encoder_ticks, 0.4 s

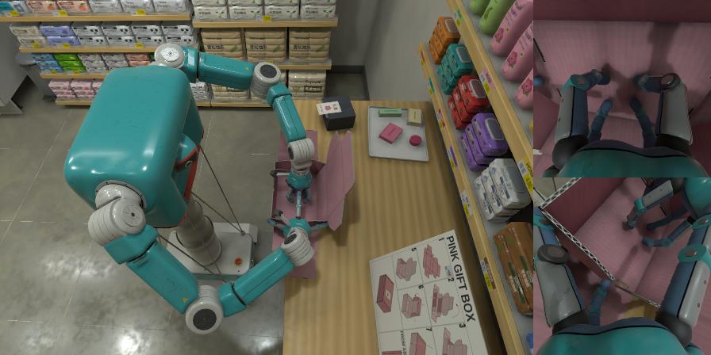R joints 33 34 -29 93 -98 75 -142, 460 -118 904, 2 71 -70, 100 -3 -1, 126, tips 0 -93 110, 100 0 105, 0 99 106, -34 0 124. L joints 74 21 -78 76 -99 70 -156, 465 -4 876, 0 -19 -98, -71 69 -14, 44, tips 0 27 120, 30 0 123, 0 -30 123, -25 0 121. Torso joints 493. Base. Camera 430 -581 1891, -7 54 -84, 100 6 -5
2425,2432,1716,3110,928,2899,434,126,0,-93,110,100,0,105,0,99,106,-34,0,124,2888,2282,1164,2915,922,2843,273,44,0,27,120,30,0,123,0,-30,123,-25,0,121,493,0,0,2048

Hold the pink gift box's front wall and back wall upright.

2429,2429,1714,3103,927,2898,433,126,1,-81,119,100,0,104,2,91,113,-55,0,123,2872,2278,1159,2906,912,2821,268,48,0,31,123,30,0,123,0,-30,123,-30,0,123,492,0,0,2048
